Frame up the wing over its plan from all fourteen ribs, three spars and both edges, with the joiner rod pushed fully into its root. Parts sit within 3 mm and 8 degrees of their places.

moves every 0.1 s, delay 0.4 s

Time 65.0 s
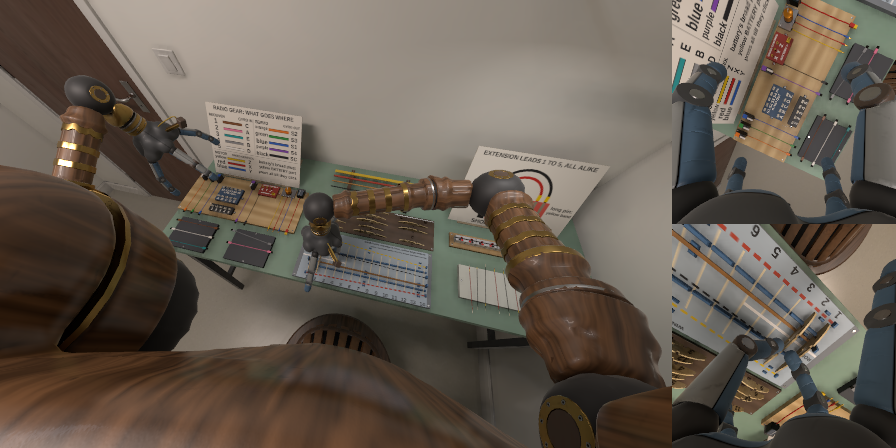C560 R489685328499600501407498536008t500486679i643500660m500514679r355500658e593600324 L378639388532594513578481441196t500610679i610500679m500390679r390500679e350613283

R540500522500539499500i503500497
R540500521500538499500i503500497
R539501520500537499500i503500497e520511480
R537502519500535500500i504500496e517509482
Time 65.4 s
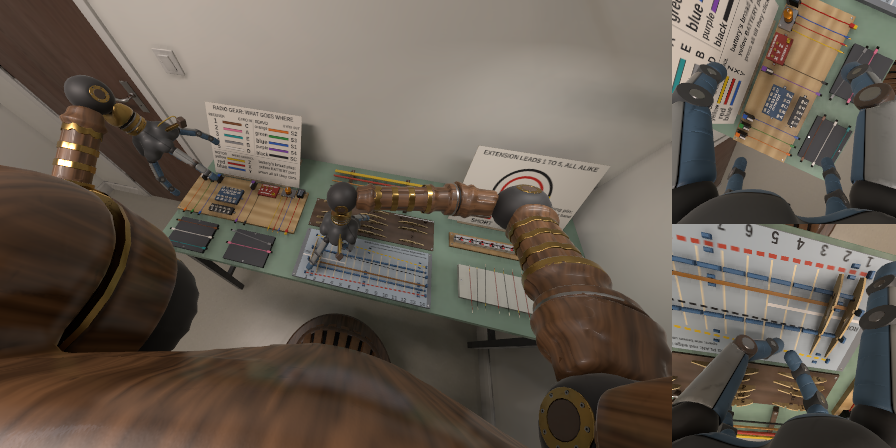C560 R505685337499600501438499579008t500486679i640500663m500514679r354500658e608604316 L378639388532594513578482441196t500610679i610500679m500390679r390500679e349613283

R530502515500528500500
R520501510500518499500i506500495
R510501505500509499500
R504500501
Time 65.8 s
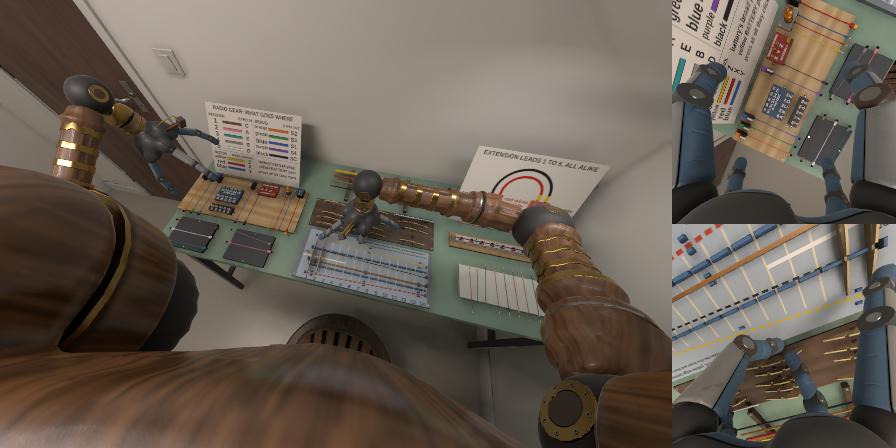C560 R522685347499600500493500600008t500486679i637500665m500514679r354500658e619610306 L378639388532594513578482441196t500610679i610500679m500390679r390500679e349613283

Ri505500495
R501499499501500500500i505500496
hold
R501499499500500500500i503500497
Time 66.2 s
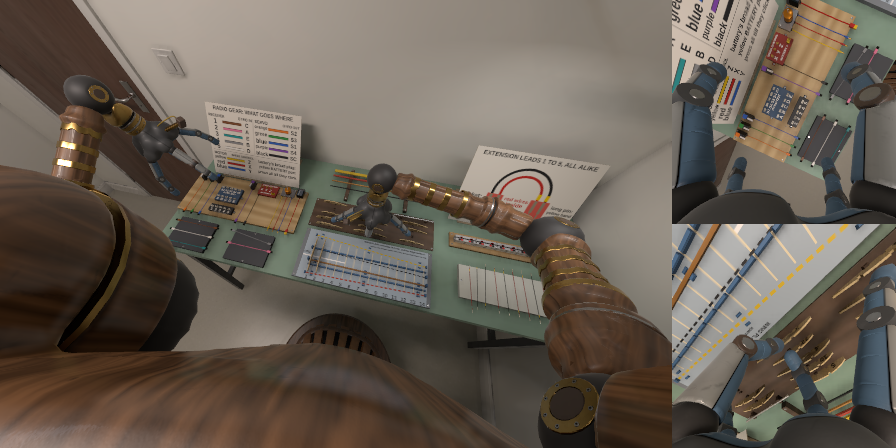C560 R531686352500600500524500597008t500486679i638500664m500514679r354500658e623613301 L378639388532594513578482441196t500610679i610500679m500390679r390500679e349613283

R500503499i505500496
R500509499i504500496
R500511498i505500496
R501510499i505500496
